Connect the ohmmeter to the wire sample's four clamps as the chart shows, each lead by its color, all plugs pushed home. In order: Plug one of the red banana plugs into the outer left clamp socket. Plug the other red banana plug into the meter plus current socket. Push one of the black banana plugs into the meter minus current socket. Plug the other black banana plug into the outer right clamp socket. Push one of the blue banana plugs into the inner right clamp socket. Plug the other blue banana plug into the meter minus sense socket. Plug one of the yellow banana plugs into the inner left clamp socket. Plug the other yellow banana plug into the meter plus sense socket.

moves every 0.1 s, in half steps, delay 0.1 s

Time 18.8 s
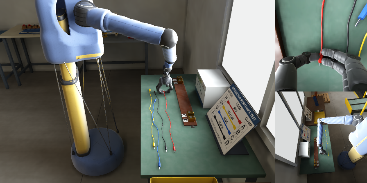C531 R551766678494599514400494497004t500485659i515510660m485512661e540611584

R498462501
R498444501t500508495i500494497m500492496
R502432507498496491500
R507430519498490477500e505454495
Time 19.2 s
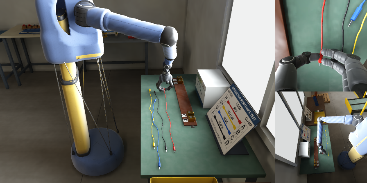C531 R551757677495599514400495497003t500485659i515509660m485512661e540607581

R512432530498484462500t500510494i500493496m500491495
R512442537497480451500
R513450541494480446500
R517456542491478443500e511510534
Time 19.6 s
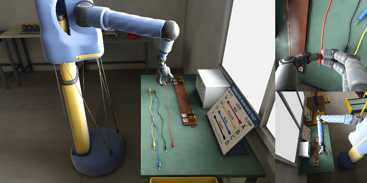C531 R555745684522597514404524485003t500485659i515509660m485512661e541599582

R517460542489478443500t500511493i500492495m500489494e507532533
R516466540487480444500
R515470542485482444500t500512493i500491495
R515476544483482443500
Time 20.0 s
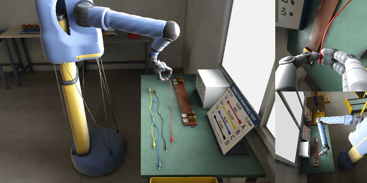C531 R560736692556582513424556468003t500485659i515509660m485512661e544602590

R514484546480484445500t500513492i500490495m500488494
R512488545478484444500
R511494549477486443500
R511498549472488444500e480620555
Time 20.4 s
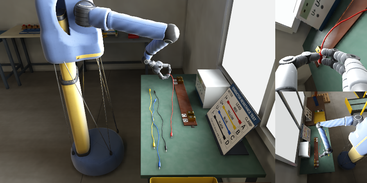C531 R564732701581557512455574451003t500485659i515509660m485512661e547611609

R512504547469490448500e477608558
R516502546464490450500e483578574
R521502552458488457500e487554582
R526500553452488464500e492536581
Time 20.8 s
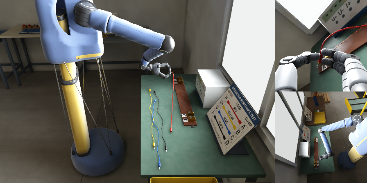C531 R569732710596528509486571431003t500485659i515509660m485512661e542633619

R531496552447490473500e493522569
R536492548443490482500e494514557
R537492544443492488500e497504553
R537494544442492492500e500496558
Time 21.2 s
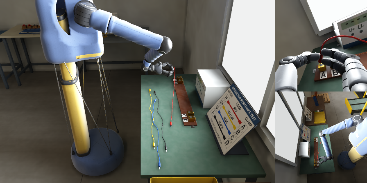C531 R577731721599515509502539408003t500485659i515509660m485512661e540639633

R542500543445492495500e502486567
R546510542449492496500e507468585
R545522532461494497500e507458593
R539530517480498498500e502460588
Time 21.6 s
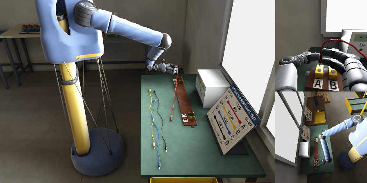C531 R586732730599513509509502400003t500485659i515509660m485512661e540637646

R527532506e499470570
R516522502e498480549
R506510502e497488532
R500502500
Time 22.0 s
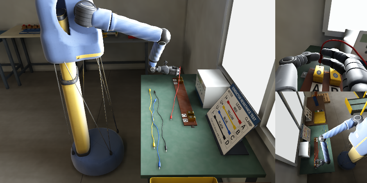C531 R592739731599513509509497400003t500485659i515509660m485512661e540632659

hold
R498498501
hold
hold
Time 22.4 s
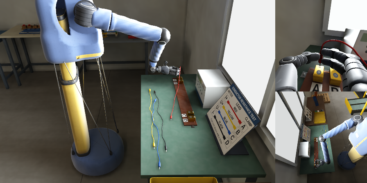C531 R592739731599514509509497400003t500485659i515509660m485512661e540632661

hold
hold
hold
R496498499
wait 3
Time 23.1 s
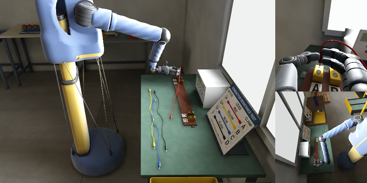C531 R592739730599514509509497400003t500485659i515509660m485512661e540632660

R495504503501500498500
R495512503501500496500
R493518502502500494500
R493520502502500494500
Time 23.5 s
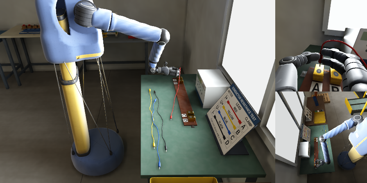C531 R592741731599512509509497400003t500485659i515509660m485512661e539633661

R493516502501500496500
R496508501
R496502501501500498500
hold
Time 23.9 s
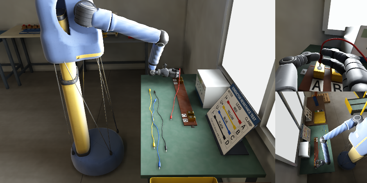C531 R592744731599510509509498400003t500485659i515509660m485512661e537637664

R498498501
hold
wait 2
R496498501
R492500500
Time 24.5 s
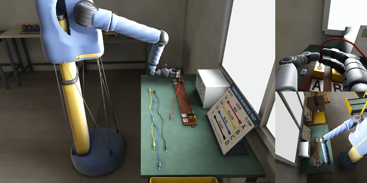C531 R592744731599509509509498400003t500485659i515509660m485512661e537637664

R494504500
R498504501
R501504502
R501504502
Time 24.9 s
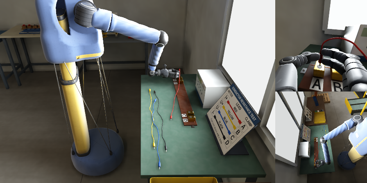C531 R591745731599509509509498400003t500485659i515509660m485512661e537638664

R501504502
R498504501
R496504501
R494504500
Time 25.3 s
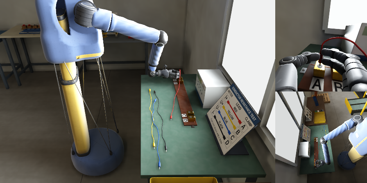C531 R592747731599509509509498400003t500485659i515509660m485512661e536638666

R496502501
Rt500514492i500490494m500487493
hold
hold
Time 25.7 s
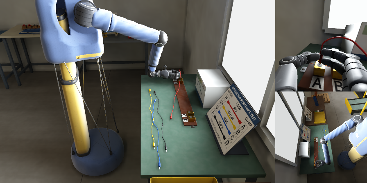C531 R592748731599509509509498400003t500485659i515509660m485512662e536639667

R498504499
R498510499
R496514501
R496512501
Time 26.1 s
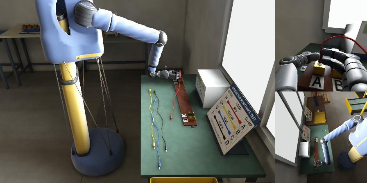C531 R592749731599509509509498400003t500485659i515509661m485512662e535639668

R496512501
R498514501
R498512501
R496508501
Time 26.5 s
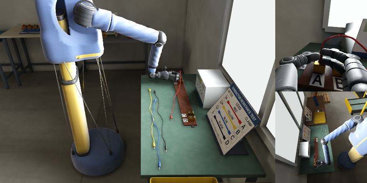C531 R592751731599509509509498400003t500485659i515509661m485512662e534640670

hold
hold
R496502499
R496498499
R496496501
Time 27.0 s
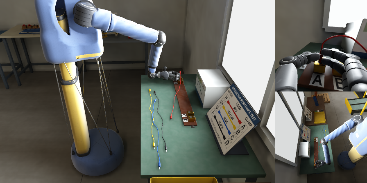C531 R592751731599509509509498400003t500485660i515509661m485512662e534640670

R496494501
hold
hold
Rt500512492i500491494m500489493
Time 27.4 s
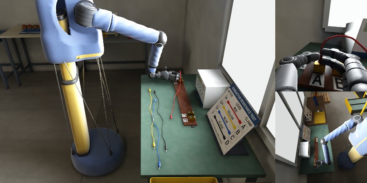C531 R592751731599509509509498400003t500485660i515509661m485512662e535640669

R496496501t500504496i500499497m500497496
Rt500495500i500509499m500506498
Rt500492499i500510499m500510498
Rt500491500i500512501m500511500
R496498501t500495500i500507501m500506501
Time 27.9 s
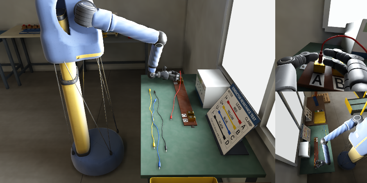C531 R592751731599509509509498400015t500480659i515517659m485518660e535640669

Rm500502500
Ri500501500
hold
hold
R480494498500500506500t500499500i500501500m500501500
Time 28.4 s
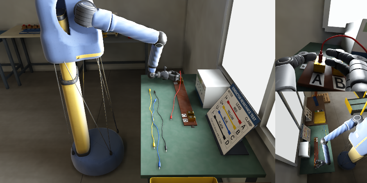C531 R592751731599509509509498400023t500476659i515522660m485522660e535640669

R457488496498500514500
R429480494498500522500i500501500m500501500
R409474491498500529500
R402470478505504535500
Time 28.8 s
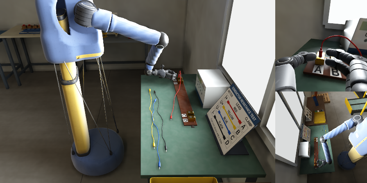C531 R581749730597522509509498400025t500476659i515523660m485523660e537639660

R405468467512508539500
R427470448525514538500
R451472430536522535500
R470476421541528530500
